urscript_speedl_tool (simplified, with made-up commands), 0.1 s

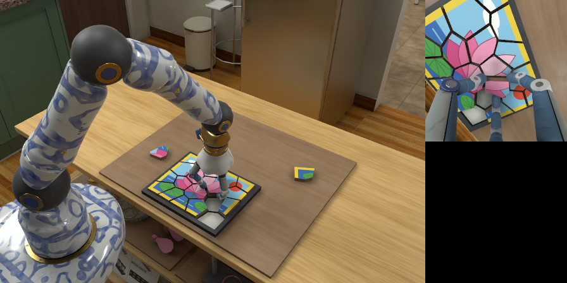R -9 787 801, -3 99 15, 100 4 -7, 44, tips 0 -28 146, 26 15 147, -28 16 147. Base. Camera 828, -1 62 78, 100 2 0

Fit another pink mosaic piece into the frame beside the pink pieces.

speedl(in_tool([0.014, -0.007, -0.068, 0.01, 0.01, -0.04]), a=5)
rq_move(168)
set_thumb([0.000, -0.012, 0.004])
set_index([0.000, 0.000, 0.000])
set_middle([-0.011, 0.003, 0.001])
set_base([0.000, 0.000, 0.00])
